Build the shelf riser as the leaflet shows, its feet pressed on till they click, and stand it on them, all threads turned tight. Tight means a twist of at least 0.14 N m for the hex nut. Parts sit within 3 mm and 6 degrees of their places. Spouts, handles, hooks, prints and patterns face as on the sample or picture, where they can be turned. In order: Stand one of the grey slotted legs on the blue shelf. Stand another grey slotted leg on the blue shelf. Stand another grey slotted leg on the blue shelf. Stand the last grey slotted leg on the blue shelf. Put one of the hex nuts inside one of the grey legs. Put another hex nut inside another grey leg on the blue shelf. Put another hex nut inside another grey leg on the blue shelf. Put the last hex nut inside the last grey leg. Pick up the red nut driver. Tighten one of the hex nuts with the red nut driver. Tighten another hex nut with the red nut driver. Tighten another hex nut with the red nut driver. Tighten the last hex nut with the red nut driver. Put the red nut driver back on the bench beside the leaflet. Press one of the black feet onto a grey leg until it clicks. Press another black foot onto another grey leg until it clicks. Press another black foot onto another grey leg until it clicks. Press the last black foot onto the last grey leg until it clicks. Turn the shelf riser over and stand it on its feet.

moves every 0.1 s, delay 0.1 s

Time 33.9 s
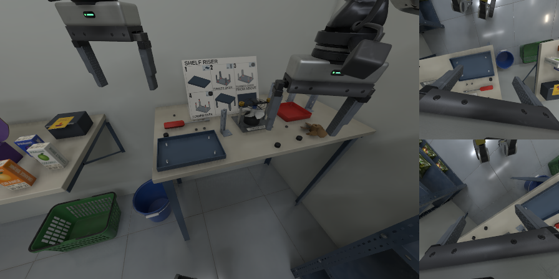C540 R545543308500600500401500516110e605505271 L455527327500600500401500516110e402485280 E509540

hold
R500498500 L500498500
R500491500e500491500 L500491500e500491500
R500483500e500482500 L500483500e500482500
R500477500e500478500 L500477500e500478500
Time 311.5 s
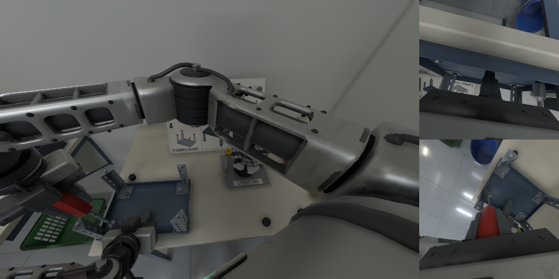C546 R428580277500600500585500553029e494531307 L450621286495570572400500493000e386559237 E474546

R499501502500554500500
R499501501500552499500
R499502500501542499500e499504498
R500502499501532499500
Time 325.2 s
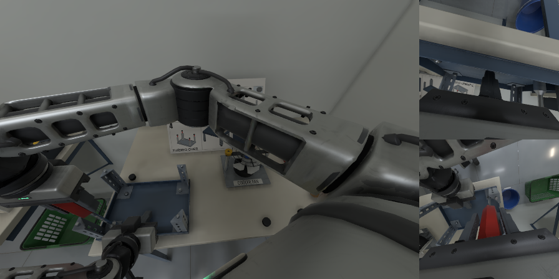C546 R428583277500600500407500462046e494531307 L450622286495570572400500493000e386559237 E474546

R500500500500449500500
R500500500500449500500
R500500500500453500500
R499500501500461500500
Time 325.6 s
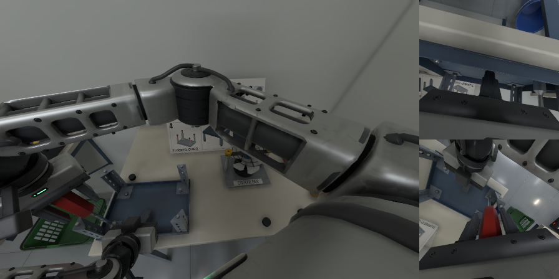C546 R428583277500600500456499410046e494531307 L450622286495570572400500493000e386559237 E474546

R499501501501474500500
R500501500501489500500
R500500500
hold
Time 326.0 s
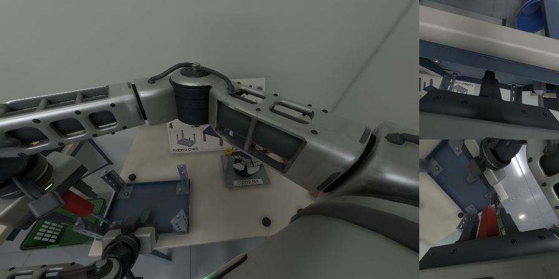C546 R428583277500600500472500404046e494530307 L450622286495570572400500493000e386559237 E474546

R500500501500500500460
R500500500500500500460
R500500500500500500469
hold
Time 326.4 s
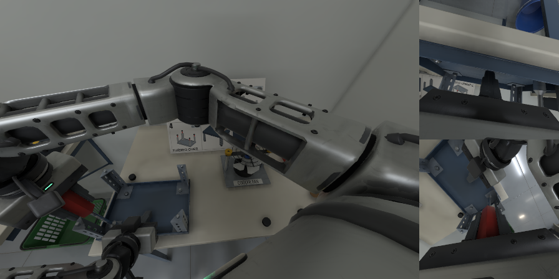C546 R428583277500600500472500404029e494530307 L450622286495570572400500493000e386559237 E474546

R500500501500503499500
R500500501500516499500
R500500500500530500500
R500500500500541500500
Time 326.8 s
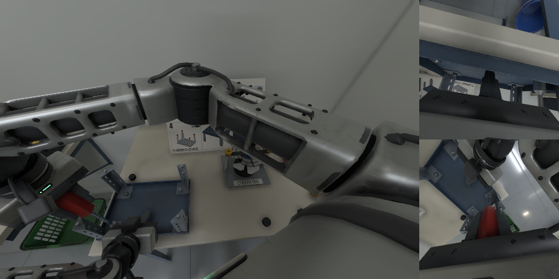C546 R428583277500600500450500414029e494530307 L450622286495570572400500493000e386559237 E474546

R500500501500548500500
R500500501500551499500e500504499
R500500501500552499500
R500500501500552500500
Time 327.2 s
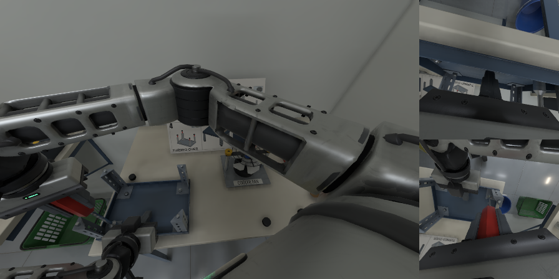C546 R428583277500600499404500472029e494531307 L450621286495570572400500493000e386559237 E474546

R500500501501551500500
R500500501501551499500
R500500501500552499500
R501500501500552499500
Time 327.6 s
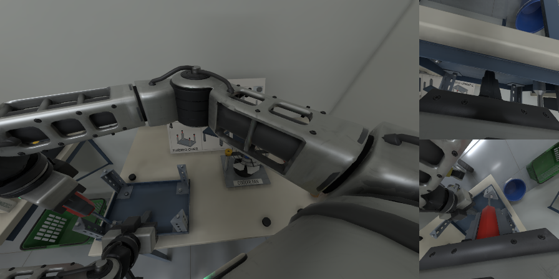C546 R428583277500600499418500557029e494531307 L450622286495570572400500493000e386559237 E474546

R501500500501551499500
R501500500501551499500
R501500500500552499500
R501500501500552499500e499503499
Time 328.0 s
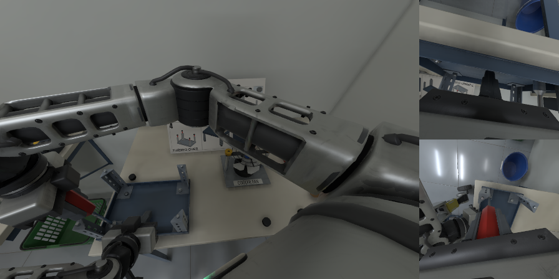C546 R428583277499600500482500598029e494531307 L450621286495570572400500493000e386559237 E474546

R501500501500551499500
R500500500500551499500
R500500500500552498500
R501500500500552499500
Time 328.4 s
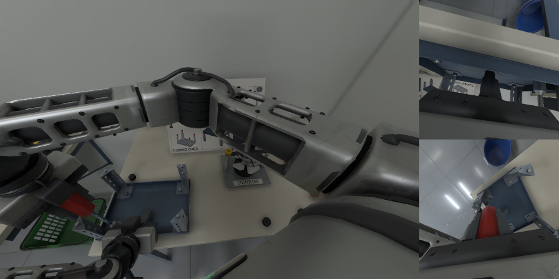C546 R428583277499600500549500587029e494532307 L450621286495570572400500493000e386559237 E474546

R501500500500551499500
R501500500500551499500e500505499
R500500500500552499500
R500500500499552499500
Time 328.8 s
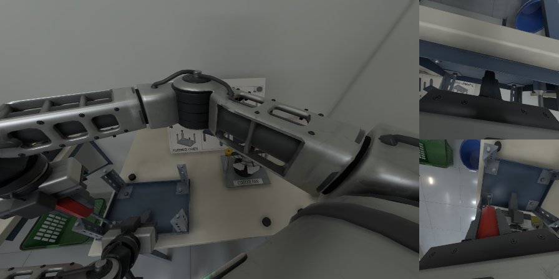C546 R428582277499600500599501517029e494534307 L451621286495570572400500493000e386559237 E474546

R500500500499551499500
R501500500500551499500
R501500500500550499500
R500500500499543499500
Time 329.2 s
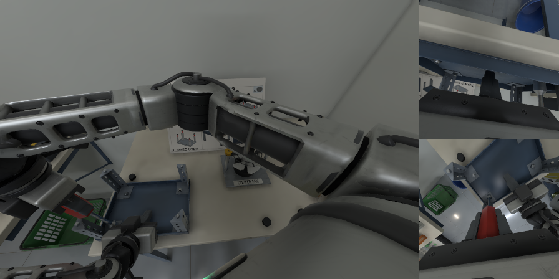C546 R428582277500600500583501445029e494534307 L450621286495570572400500493000e386559237 E474546

R500500501499533499500
R500500500500518499500
R500500500500506500500
hold
